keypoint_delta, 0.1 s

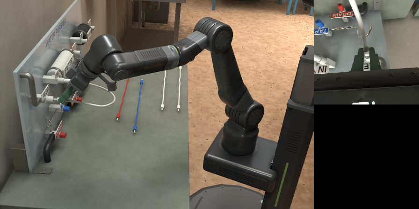R -268 625 1059, -63 77 4, -7 0 -100, 12. Base. Camera 890, 2 52 86, 100 -5 0

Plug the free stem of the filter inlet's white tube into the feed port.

R497500500499499489501499511 B500500500
